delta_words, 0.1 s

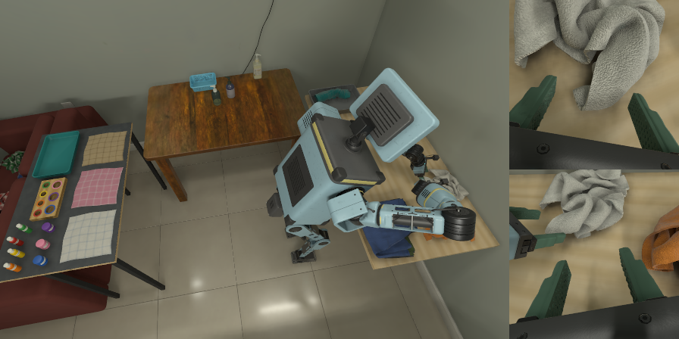R 858 1234 663, 64 69 33, 47 0 -88, 54. L 939 1351 820, 56 79 -26, -43 1 -90, 78. Base. Camera 2207, -3 83 55, 100 4 0

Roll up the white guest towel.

R right 0 L right 1 down 4 near 1 B500500500
